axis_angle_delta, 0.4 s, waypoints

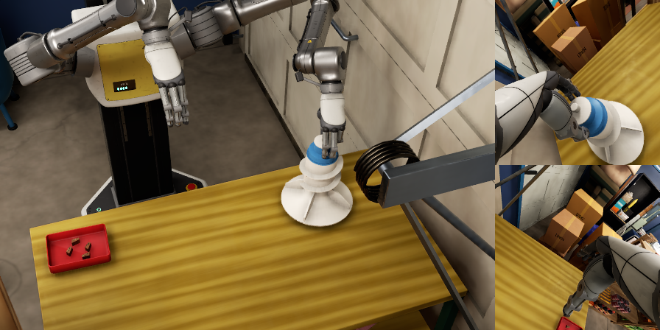R 614 12 527, 0 0 -100, 100 0 0, 104, tips 9 -10 133, 25 112 135, 7 113 135, -11 113 131. L 586 435 250, -2 0 -100, -97 23 2, 70, tips 12 -8 134, 26 -94 136, 6 -93 135, -11 -43 71. Base. Camera 1824 -238 1544, -67 24 -70, 33 95 1

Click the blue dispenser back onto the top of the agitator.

right position: 0.0 0.0 0.0; rotation: 1.00 -0.07 0.02 0.1
left position: -0.1 0.0 4.7; gripper: 6.9; thumb: 0.0 -0.1 0.0; index: 0.0 0.0 0.0; middle: 0.0 0.0 0.0; ring: 0.0 0.0 0.0
base: 0.0 0.0 0.0
